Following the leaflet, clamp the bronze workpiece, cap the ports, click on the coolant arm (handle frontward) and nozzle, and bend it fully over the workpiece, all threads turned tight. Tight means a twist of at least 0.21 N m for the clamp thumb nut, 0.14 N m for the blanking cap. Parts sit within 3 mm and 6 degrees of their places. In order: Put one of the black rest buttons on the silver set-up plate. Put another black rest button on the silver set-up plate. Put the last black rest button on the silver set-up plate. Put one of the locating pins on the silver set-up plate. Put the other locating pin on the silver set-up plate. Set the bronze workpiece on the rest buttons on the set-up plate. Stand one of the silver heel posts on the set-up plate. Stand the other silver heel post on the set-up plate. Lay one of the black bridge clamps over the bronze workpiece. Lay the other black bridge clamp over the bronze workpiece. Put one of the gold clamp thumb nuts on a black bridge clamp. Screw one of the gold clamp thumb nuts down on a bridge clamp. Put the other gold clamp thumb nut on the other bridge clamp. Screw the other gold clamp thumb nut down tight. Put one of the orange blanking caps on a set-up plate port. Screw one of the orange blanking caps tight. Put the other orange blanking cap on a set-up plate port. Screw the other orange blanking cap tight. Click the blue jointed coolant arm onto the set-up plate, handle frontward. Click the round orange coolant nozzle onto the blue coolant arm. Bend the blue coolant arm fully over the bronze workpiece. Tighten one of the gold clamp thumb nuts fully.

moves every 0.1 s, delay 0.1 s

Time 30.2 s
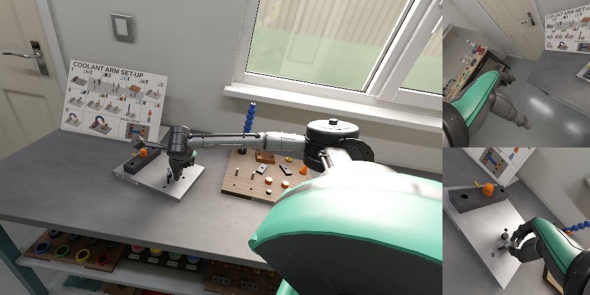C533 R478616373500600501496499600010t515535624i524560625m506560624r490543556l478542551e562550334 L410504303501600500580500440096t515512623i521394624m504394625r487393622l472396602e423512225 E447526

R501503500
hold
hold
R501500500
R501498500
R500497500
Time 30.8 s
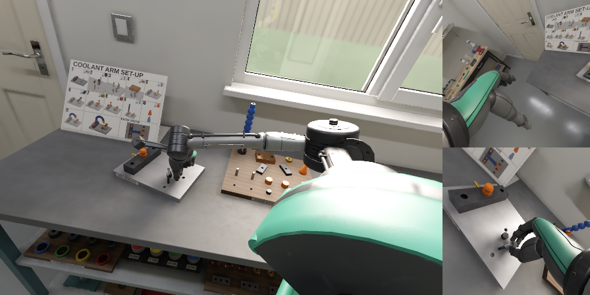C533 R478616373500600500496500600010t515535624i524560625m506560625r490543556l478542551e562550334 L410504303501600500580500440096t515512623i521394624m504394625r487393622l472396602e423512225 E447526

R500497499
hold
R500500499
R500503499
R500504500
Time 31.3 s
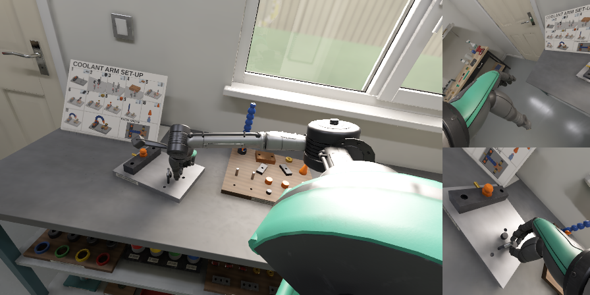C533 R478615373500600500496500600010t515535624i524560625m506560625r490543556l478542551e562550334 L410504303501600500580500440096t515512623i521394624m504394625r487393622l472396602e423512225 E447526

R500503500
R500502500
hold
hold
hold
R500501500t500504499i500497500m500498500
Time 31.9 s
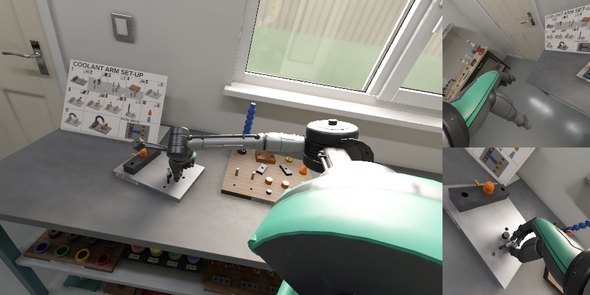C533 R478617373500600500496500600010t515535624i524560625m506560625r490543556l478542551e562550334 L410504303501600500580500440096t515512623i521394624m504394625r487393622l472396602e423512224 E447526

R500502500t500501500i500499500m500499500
R500502500t500499500i500501500m500501500
R500501500t500498500i500502500m500502500
Rt500498500i500503500m500503500
R500499499t500497500i500503500m500503500
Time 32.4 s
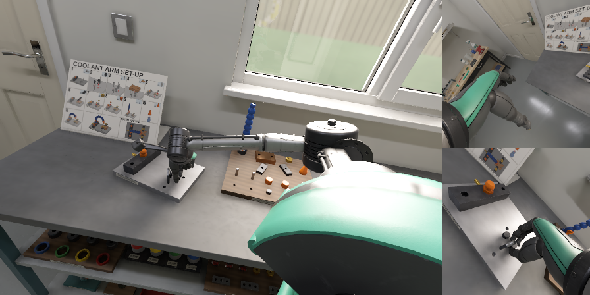C533 R478618373500600500496500600014t515533625i524561626m506562625r490543556l478542551e562550334 L410504303501600500580500440096t515512623i521394624m504394625r487393622l472396602e423512224 E447526

R500492499t500491500i500508500m500508500r500499504l500499503
R502483500t500490500i500509500m500508500
R510478500500496500500r500498507l501498506
R519479499500492500500l500499503
R531485498500487500500r500500503
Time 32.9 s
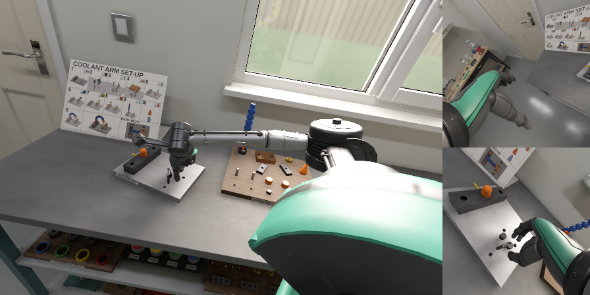C533 R480612373500600500495500600033t515523625i524571626m507571625r490542560l478540554e564548333 L410504303501600500580500440096t515512623i521394624m504394625r487393622l472396602e423512224 E447526

R538492498500484500500r500500502l500500502
R543497498500481500500r500500502
R543499498500481500500e542484467
R544499498499481500500r500500502l500500502
R544499498499480500500r500499501
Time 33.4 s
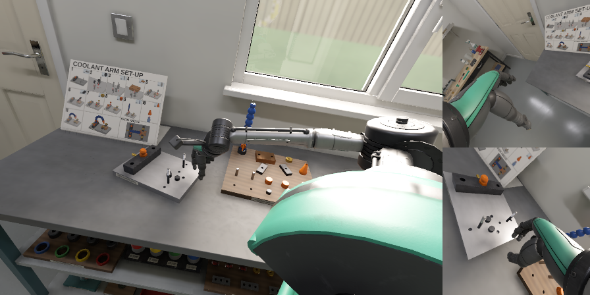C533 R498609372500600501467499594035t515522625i524572626m507571625r490541565l478540558e585540320 L410504303501600500580500440096t515512623i521394624m504394625r487393622l472396602e423512224 E447526

R546501498499480499500l501500501
R545500498500480500500
R544499498500481500500
R545499498500481500500e515487470
R545499498500481499500l500499501e513497473
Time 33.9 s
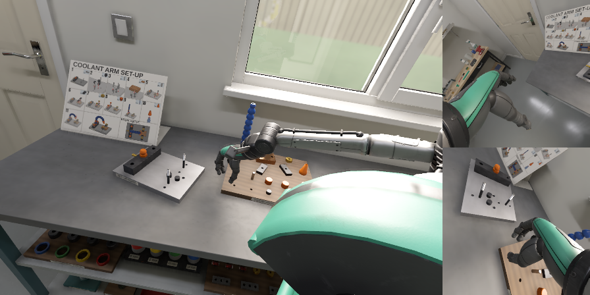C533 R520609371500600500437500578035t515522625i524572626m507572625r490540566l479540559e598531303 L410504303501600500580500440096t515512623i521394624m504394625r487393622l472396602e423512224 E447526

R545499499500480500500e513508475
R544499498499480500500e513517478
R544500498499480500500
R542500497500480500500
R539500497500482500500
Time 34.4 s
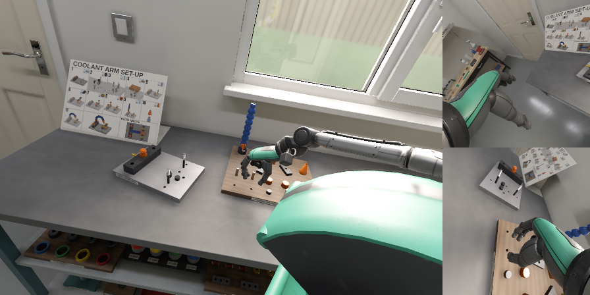C533 R543608370500600500415500553035t515522625i524572626m507572625r490540566l479539560e605535291 L410504303500600500580500439096t515512623i521394624m504394625r487393622l472396602e423512224 E447526

R530500498500486500500
R521500499500490499500
R511500499
R504500499499498499500
R501499500
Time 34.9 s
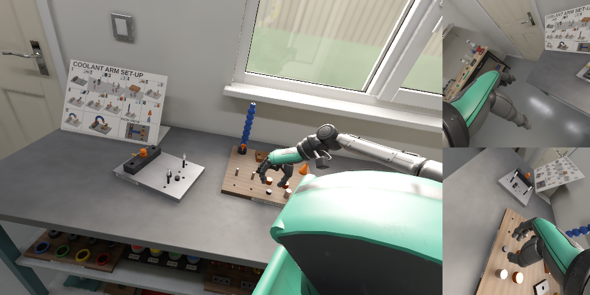C533 R556608369500600501406499534035t515522625i524572626m507572625r490540566l479539560e606541287 L410504303501600500580500440096t515512623i521394624m504394625r487393622l472396602e423512224 E447526

hold
hold
hold
hold
R500505500t500506500i500494500m500495500
R500511500
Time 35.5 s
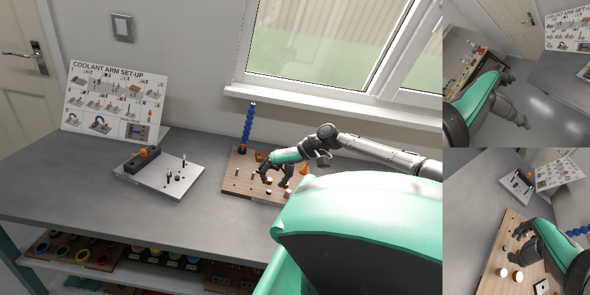C533 R557608369500600500406500533035t515522625i524572626m507571625r490540566l479539560e606541288 L410504303501600500580500440096t515512623i521394624m504394625r487393622l472396602e423512224 E447526

R500516500499500501500t500506500i500494500m500495500
R500517500t500505500i500494500m500495500
R500515499t500505500i500494500m500495500
R500512499t500505500i500494500m500495500
R500509500t500505500i499493500m500495500
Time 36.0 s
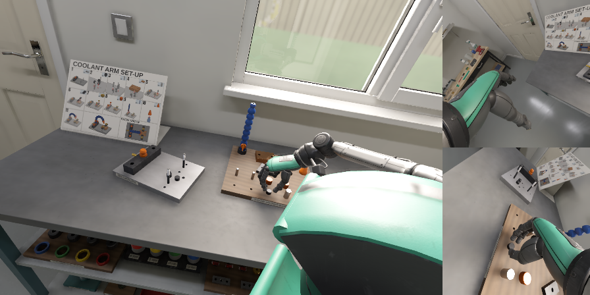C533 R557616369499600499406500533017t515530625i524562626m506563625r490540566l479539560e606543289 L410504303501600500580500440096t515512623i521394624m504394625r487393622l472396602e423512224 E447526

R500506500t500505500i500493500m500495500
Rt500501500i500497500m500495500
Rt500505498i499497498m500499499l500500499
Rt501510497i498496498m500498498r500501498l500501498
Ri499496498r500500497l501500497
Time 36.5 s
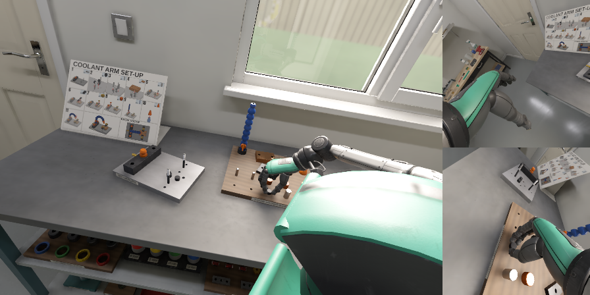C533 R557618369499600499406500533011t515532625i524558626m507559625r490540566l479539560e605544290 L410504303501600500580500440096t515512623i521394624m504394625r487393622l472396602e423512225 E447526

R500500500t501508498r500500497l501500497
Rt501507498r500500497l501500497
Rr500500497
Rl500501498
Rr500501498l500501498
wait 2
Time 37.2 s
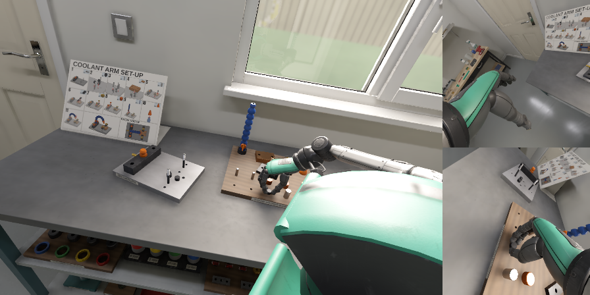C533 R557618369499600499406500533011t515533625i524558626m507560625r490541560l479540554e605544290 L410504303501600500580500440096t515512623i521394624m504394625r487393622l472396602e423512224 E447526

R500492500r499501499l500501499
R499483500
R497477500500503500500
R493476501500507500500
R488482502500512500500
R484489503500516500500
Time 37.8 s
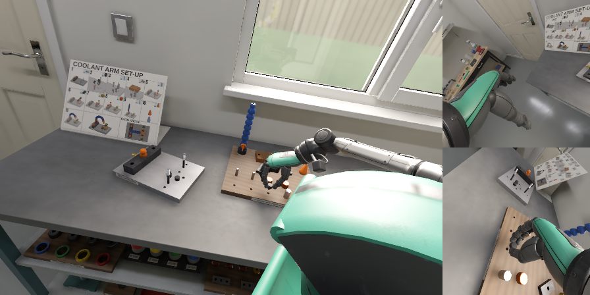C533 R555610369499600499407500537011t515533625i524558626m507560625r490541559l478541553e606541288 L410504303501600500580500440096t515512623i521394624m504394625r487393622l472396602e423512224 E447526

R481495504500519500500
R480496504500519500500
R479497504500519500500
R479497504500520500500t501508498r500501499
R480497503500520500500t501509498m499497499l500500499
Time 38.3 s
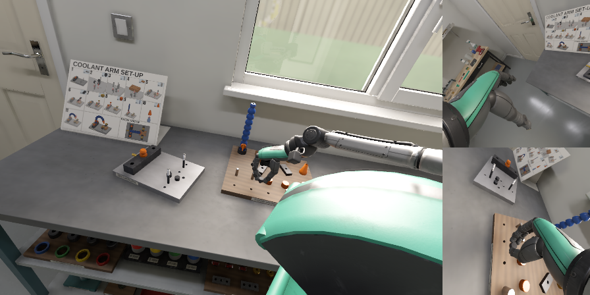C533 R546607371500600499423501564011t515533625i524558626m507560625r490541559l478541553e605532289 L410504303500600500580500440096t515512623i521394624m504394625r487393622l472396602e423512224 E447526

R480497503501520500500r500501498e488476513
R479498503501520500500t501510497i499495498e488482514
R478498504500520501500m500496498r500501498l500500499e490492515
R479497504500521501500i498494498e493501514
R480497504500521500500e495509515
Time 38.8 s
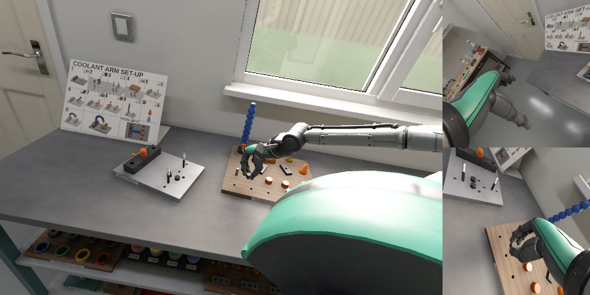C533 R536606373500600499449501586010t515534624i525558625m506560625r490542557l478541552e599521296 L410504303501600500580500440096t515512623i521394624m504394625r487393622l472396602e423512224 E447526

R480497504500521500500
R480497504501520500500
R480497504501520500500
R480497504500520500500
R480497504500520500500
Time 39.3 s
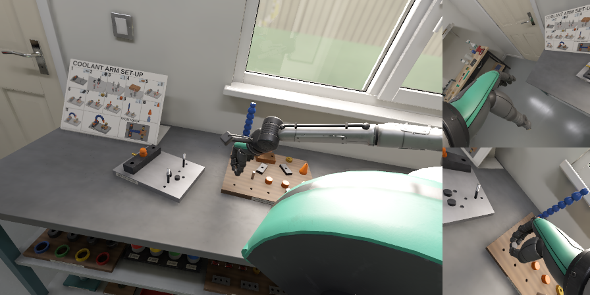C533 R526605375500600499482501598010t515534624i524558626m506560625r490543556l478541551e596526305 L411504303500600500580500440096t515512623i521394624m504394625r487393622l472396602e423512224 E447526

R480498503500520500500
R480498503500520500500
R479497503500520500500
R479497504500520500500
R481498503499519500500
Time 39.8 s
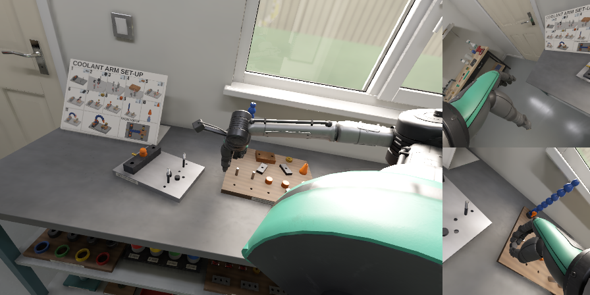C533 R516603377499600499518501598010t515534624i524558626m506560625r490543556l478541551e587534317 L411504303500600500580500440096t515512623i521394624m504394625r487393622l472396602e423512224 E447526

R488499502499512499500
R495499500500505499500
hold
hold
hold
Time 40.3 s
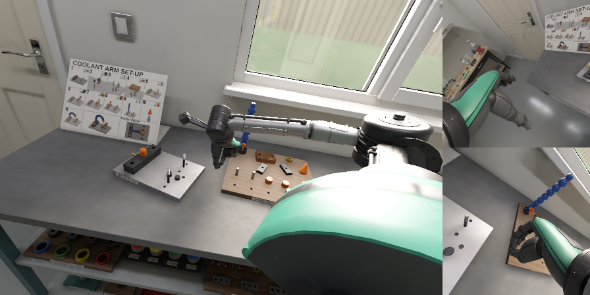C533 R511603378500600499535501593010t515534624i524558626m506560625r490543556l478541551e581539323 L411504303501600500580500440096t515512623i521394624m504394625r487393622l472396602e423512224 E447526

R492500501500507500500
R484499503500515500500
R479498504500520500500
R479497504500520500500
R480498503500520500500
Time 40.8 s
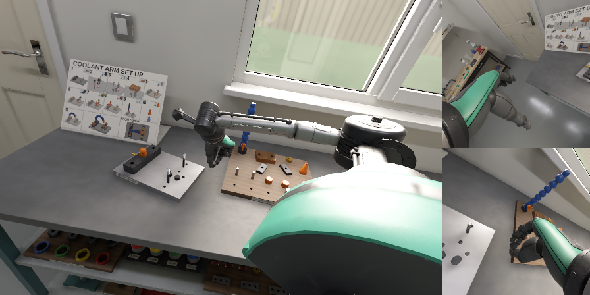C533 R506602379499600499550501586010t515534624i524558626m506560625r490543556l478541551e573544328 L411504303500600500580500440096t515512623i521394624m504394625r487393622l472396602e423512224 E447526

R480498503500520500500
R480498503500520500500
R480498503499520499500e465510510
R480498503499520499500e463506509
R479497503500520500500e464496508
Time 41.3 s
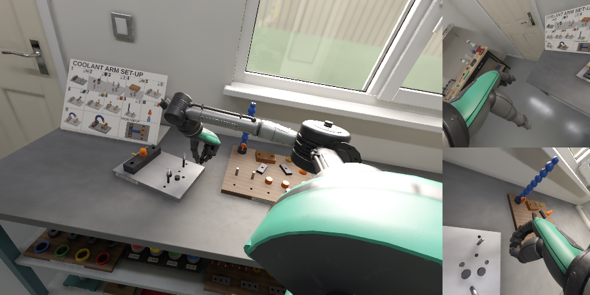C533 R496601381499600499577501564010t515534624i524558626m506560625r490543556l478541551e556552335 L411504303500600500580500440096t515512623i521394624m504394625r487393622l472396602e423512224 E447526

R479498503500519500500e465486507
R480497504500519500500e464480506
R481497504500519499500e464482503
R481498503501519500500e465486501
R482501503501518500500e467492499
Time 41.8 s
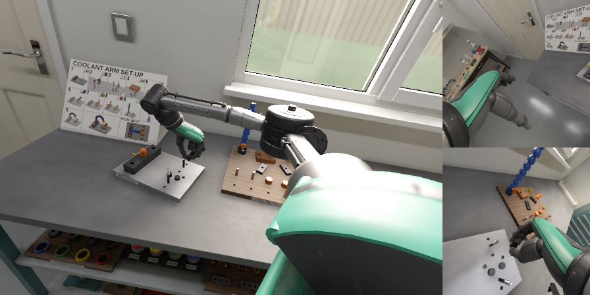C533 R485601383500600499594501534010t515534624i524558626m506560625r490543556l478541551e537546338 L410504303500600500580500440096t515512623i521394624m504394625r487393622l472396602e423512224 E447526

R484505503500515500500e468497498
R489511502500510500500
R494514501500506500500
R499512499
hold
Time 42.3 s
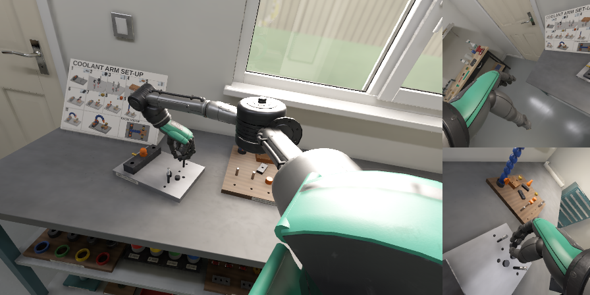C533 R479604384500600499599500511010t515534624i524558626m506560625r490543556l478541551e524545337 L411504303501600500580500440096t515512623i521394624m504394625r487393622l472396602e424512224 E447526

R500501500500500501500
R500500500
hold
hold
hold
R500502500500500499500
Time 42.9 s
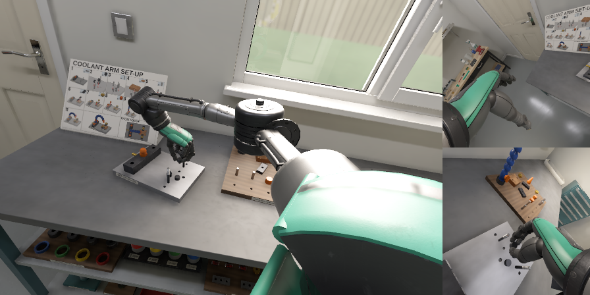C533 R478606384499600499599501510010t515534624i524558626m506560625r490543556l478541551e524546337 L411504303501600500580500440096t515512623i521394624m504394625r487393622l472396602e423512224 E447526

R500505500
R500510500501500499500
R500513501
R500516500
R500517500
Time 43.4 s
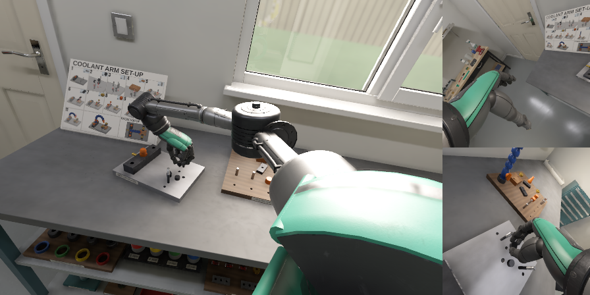C533 R478610384500600500599500510010t515534624i524558626m506560625r490543556l478541551e523548337 L411504303501600500580500440096t515512623i521394624m504394625r487393622l472396602e423512224 E447526

R500514499
R500508500
R500505500
R500504500
hold
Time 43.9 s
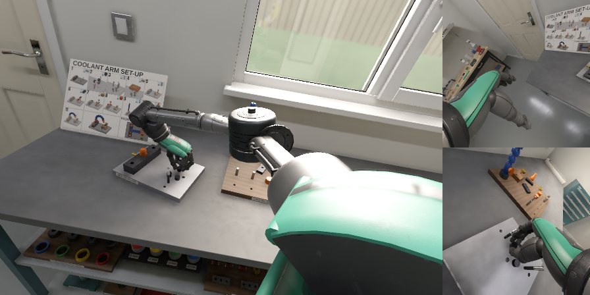C533 R478616384500600500599500510010t515534624i524558626m506560625r490543556l478541551e522550337 L411504303501600500580500440096t515512623i521394624m504394625r487393622l472396602e423512224 E447526

R500501499
hold
hold
hold
R500501500t500505499i500497499m500498500
R500503500t499500500i500499500m500499500
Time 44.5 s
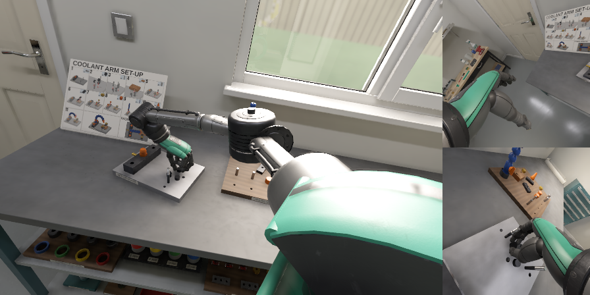C533 R478616384500600500599500510010t515534624i524558626m506560625r490543556l478541551e522551337 L411504303501600500580500440096t515512623i521394624m504394625r487393622l472396602e423512224 E447526

Rt500499500i500501500m500501500
Rt500498500i499502500m500502500
Ri500503500m500503500
R500499500t500497500i500503500m500503500
R500492499t501493500i500510500m500507500r500498503l500500501
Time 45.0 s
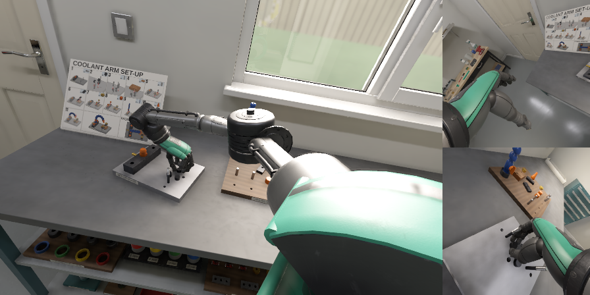C533 R478617384500600500599500510015t514531625i524560626m506562625r490543556l478541551e521551336 L411504303501600500580500440096t515512623i521394624m504394625r487393622l472396602e423512224 E447526

R501483500500499500500i500508500r500497504l501497503
R506478500500496500500r500498507l501498505
R511478501500492500500l501499503
R517485501500487500500r500500504l501500502e528488504
R520491502500483500500l500500502
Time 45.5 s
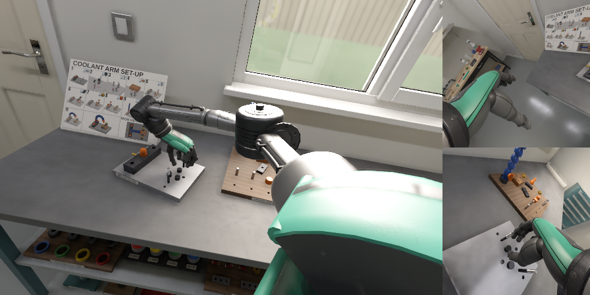C533 R480610384500600500599500516029t515525625i524569626m506569625r490540562l478539556e526548338 L411504303501600500580500440096t515512623i521394624m504394625r487393622l472396602e424512224 E447526

R523496502500481500500r500500502
R523498502500481500500r500500502l500500502
R523498502500481500500l501500502
R523498502500481500500
R524497501500481500500
